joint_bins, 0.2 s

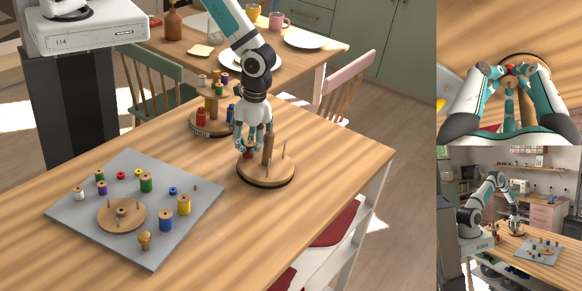R joints -32 54 82 0 44 2, 589 329 61, 0 0 -100, 87 50 0, 26, tips 0 -21 146, 19 -6 146, 12 17 146, -13 18 146, -20 -6 146. Torso joints 724. Base. Camera 1370 -234 754, -69 41 -59, 48 88 5

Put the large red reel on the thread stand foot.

128 128 128 128 128 128 44 128 119 133 141 124 135 137 138 135 119 139 134 117 124 134 128 128 128 128
